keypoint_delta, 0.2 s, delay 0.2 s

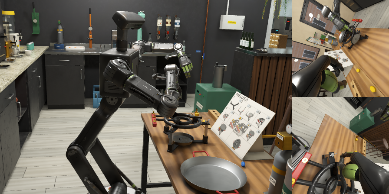R 183 525 1629, 9 94 -32, 23 29 93, 0, tips 33 78 94, 28 110 121, 5 40 64, -10 38 58, -22 38 54. L 317 424 2020, 41 91 -10, 2 10 99, 26, tips 16 -26 125, 24 -67 125, 6 -67 125, -10 -40 66, -21 -39 60. Base. Camera 734, 1 28 96, 100 -5 0

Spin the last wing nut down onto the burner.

R498505497501500499501500500t500500500i500500500m500500501r500500500l500499501 L500500500499499495500500504t500501500i500500500m500500501r500499499l500500500 B500500500
